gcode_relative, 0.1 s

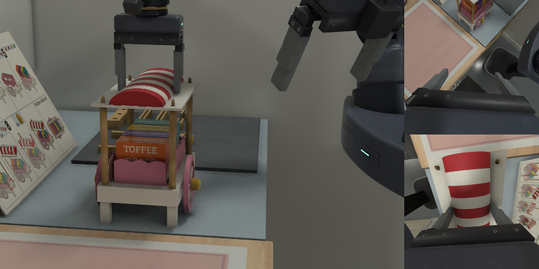R 558 20 221, 0 0 -100, 98 -19 0, 87. L 356 405 314, 22 -41 -88, -88 -47 0, 110. Base. Camera 546 1111 444, -7 -96 -28, -100 7 2

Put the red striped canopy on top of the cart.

T1 G91 G1 X0.0 Y0.0 Z0.0 A0.0 B0.0 C0.0 S98.5
